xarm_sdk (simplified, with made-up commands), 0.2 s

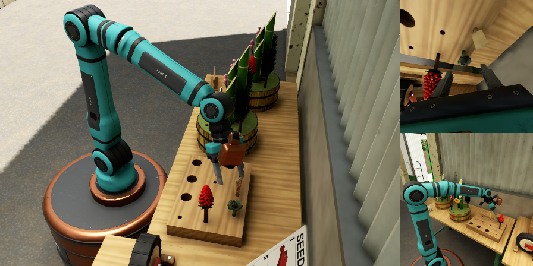R 571 -363 180, 23 -41 -88, 88 48 0, 65. Camera 525 -1152 971, -5 79 -62, 100 6 0
arm.set_servo_cartesian([571.3, -362.6, 180.5, 179.9, 27.9, 118.6])
arm.set_gripper_position(503)

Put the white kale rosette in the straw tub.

arm.set_servo_cartesian([582.9, -397.5, 146.8, 179.9, 27.8, 117.6])
